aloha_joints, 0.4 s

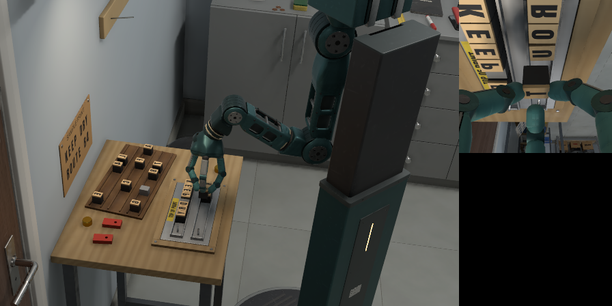R joints -59 -7 130 -5 -90 -130, 194 291 79, -31 31 -90, -93 -31 21, 19, tips 0 -20 152, 19 11 152, -10 6 148. Torso joints 746. Base. Camera -946 1174 1239, 62 -53 -58, -61 -79 7
[-1.028, -0.118, 2.272, -0.086, -1.563, -2.277, 0.13, 0.000, -0.020, 0.152, 0.019, 0.011, 0.152, -0.010, 0.006, 0.148, 0.746, 0.000, 0.000, 0.000]

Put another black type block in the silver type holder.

[-1.043, -0.153, 2.230, -0.082, -1.494, -2.262, 0.03, 0.000, -0.012, 0.149, 0.010, 0.005, 0.148, -0.010, 0.006, 0.148, 0.746, 0.000, 0.000, 0.000]
